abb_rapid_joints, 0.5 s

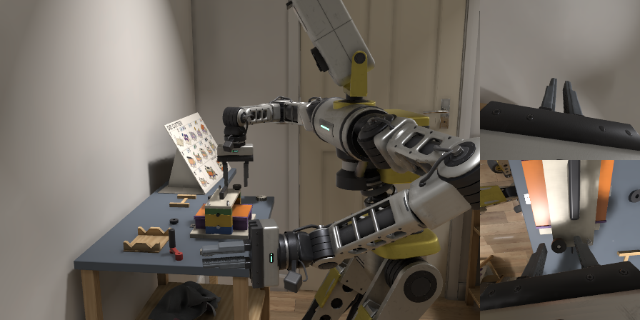R joints 70 80 -70 133 -92 93 -31, 311 -299 121, 0 0 -100, 99 -13 0, 50. L joints 54 96 -97 131 -58 -54 43, 429 369 169, 100 0 0, 0 0 100, 13. Torso joints 378. Base. Camera 457 1155 511, -11 -97 -21, -99 11 -2
T_ROB_R: MoveAbsJ [70.5,80.4,-69.9,132.8,-91.9,92.7,-31.0], vmax, fine, tool0;
T_ROB_R: g_MoveTo 49.9;
T_ROB_L: MoveAbsJ [53.6,95.7,-96.8,131.4,-58.2,-53.5,43.1], vmax, fine, tool0;
T_ROB_L: g_MoveTo 13.1;
Set_torso [378.5];
Set_base [0.0,0.0,0.0];

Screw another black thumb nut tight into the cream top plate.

T_ROB_R: MoveAbsJ [67.8,86.5,-69.7,122.1,-92.2,88.9,-61.8], vmax, fine, tool0;
